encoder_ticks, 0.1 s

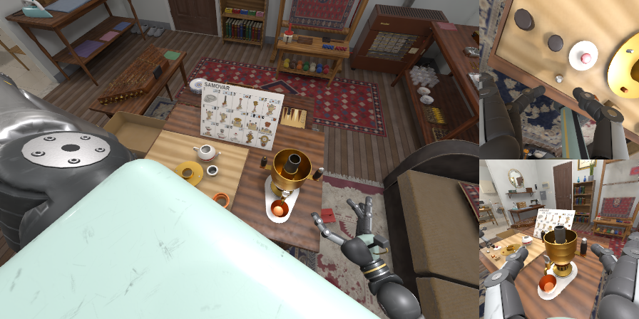R joints -28 30 -3 120 -36 12 108, 407 -95 310, 58 81 -9, 81 -58 1, 103, tips 0 -61 145, 23 102 130, 0 60 147, -23 102 129. L joints 56 92 -128 94 -18 -2 -131, 162 595 73, 1 -1 -100, 76 -65 1, 44, tips 0 32 145, 23 -101 131, 0 -30 146, -23 -100 131. Torso joints 902. Base. Head 35 58. Camera 105 38 873, 43 30 -85, 57 -82 0
1727,2387,2019,3409,1633,2188,3271,103,0,-61,145,23,102,130,0,60,147,-23,102,129,2688,3090,593,3117,1844,2020,562,44,0,32,145,23,-101,131,0,-30,146,-23,-100,131,902,0,0,2048,2446,2708

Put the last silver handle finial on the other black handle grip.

1727,2387,2019,3409,1633,2189,3271,104,0,-61,145,23,102,130,0,60,146,-23,103,129,2687,3085,593,3114,1845,2021,565,44,0,32,145,23,-103,129,0,-30,146,-23,-103,129,902,0,0,2048,2446,2708
